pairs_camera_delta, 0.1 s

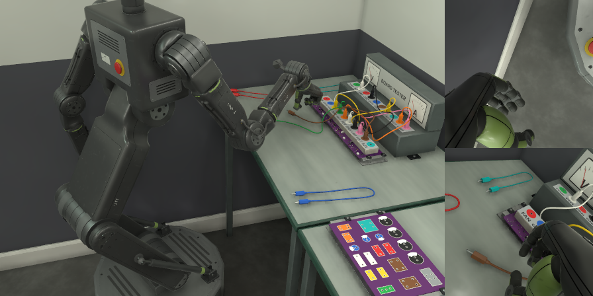R 297 -148 1691, -8 76 65, 76 -38 52, 12, tips 17 27 107, 18 66 108, 6 43 75, -10 40 66, -21 39 59. L -572 254 1845, -32 92 -21, 6 -20 -98, 36, tips 15 -21 124, 21 -72 126, 4 -73 125, -12 -73 122, -27 -75 109. Base. Camera 1668, -1 -83 -55

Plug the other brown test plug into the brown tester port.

R: position x=-8 y=+5 z=+18 rotation rx=+3.7 ry=-1.3 rz=+3.8 grip=+1 thumb thumb_x=+0 thumb_y=+0 thumb_z=+0 index index_x=+0 index_y=+0 index_z=+0 middle middle_x=+0 middle_y=+0 middle_z=+0 ring ring_x=+0 ring_y=+0 ring_z=-1 little little_x=+1 little_y=+0 little_z=-1 | L: position x=+0 y=+0 z=+0 grip=+1 thumb thumb_x=+0 thumb_y=+0 thumb_z=+0 index index_x=+0 index_y=+0 index_z=+0 middle middle_x=+0 middle_y=-1 middle_z=+0 ring ring_x=+0 ring_y=+0 ring_z=+0 little little_x=+0 little_y=-1 little_z=+0 | base forward=+0 left=+0 turn_left=+0.0
